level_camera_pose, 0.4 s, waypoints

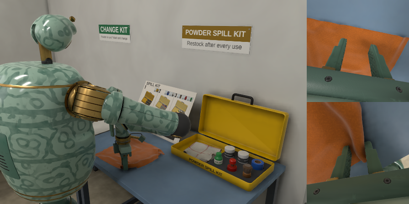R -141 638 1013, 0 100 0, 30 0 -95, 25. L -206 576 1235, 0 100 0, 68 0 73, 40. Base. Camera 653, 0 31 95, 100 2 0
R465659503500600500530500405025 L448644559500600500568500573040 B500500500

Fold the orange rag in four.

R465658503500600500530500405007
